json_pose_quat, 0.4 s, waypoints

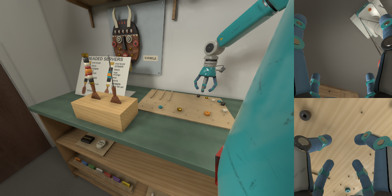R 246 -700 902, -1 1 -100, -10 99 1, 50, tips 0 -32 123, 32 0 123, 0 32 123, -32 0 123. L 454 161 1274, 0 0 -100, 0 -100 0, 126, tips 0 73 123, 73 0 123, 0 -73 123, -73 0 123. Base. Head -49 26. Camera 137 -69 1104, 59 -68 -44, -75 -66 0
{"right": {"position": [0.246, -0.700, 0.902], "rotation": [0.003, 0.050, -0.999, -0.005], "gripper": 0.050, "thumb": [0.000, -0.032, 0.123], "index": [0.032, 0.000, 0.123], "middle": [0.000, 0.032, 0.123], "ring": [-0.032, 0.000, 0.123]}, "left": {"position": [0.454, 0.161, 1.274], "rotation": [0.001, 1.000, -0.002, 0.001], "gripper": 0.126, "thumb": [0.000, 0.073, 0.123], "index": [0.073, 0.000, 0.123], "middle": [0.000, -0.073, 0.123], "ring": [-0.073, 0.000, 0.123]}, "base": [0.000, 0.000, 0.000], "head": [-0.849, 0.451]}

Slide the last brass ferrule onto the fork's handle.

{"right": {"position": [0.229, -0.792, 0.862], "rotation": [0.001, -0.020, -1.000, -0.007], "gripper": 0.051, "thumb": [0.000, -0.031, 0.123]}, "left": {"position": [0.454, 0.160, 1.274]}}
